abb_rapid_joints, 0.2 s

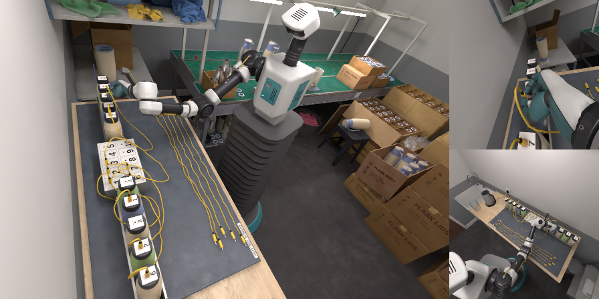R joints 47 9 65 -52 -84 129, 630 -466 248, 70 -43 -57, -53 -85 0, 1, tips 17 36 106, 18 59 107, 6 45 63, -10 43 56, -22 42 51. Torso joints 427. Base. Camera 989 424 870, -62 -39 -68, -68 70 21
MoveAbsJ [46.8,8.5,64.8,-51.5,-83.7,129.1], vmax, fine, tool0;
g_MoveTo 0.7;
Set_thumb [16.9,36.4,105.7];
Set_index [18.3,58.9,107.1];
Set_middle [6.3,45.2,62.5];
Set_ring [-10.2,43.0,55.6];
Set_little [-22.0,41.9,50.8];
Set_torso [426.9];
Set_base [0.0,0.0,0.0];

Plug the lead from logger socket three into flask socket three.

g_MoveTo 0.1;
Set_thumb [16.9,41.4,103.7];
Set_index [19.3,53.8,104.3];
Set_middle [6.3,44.4,62.9];
Set_ring [-10.7,42.6,56.0];
Set_little [-21.2,41.1,51.4];
Set_base [0.0,0.1,0.0];
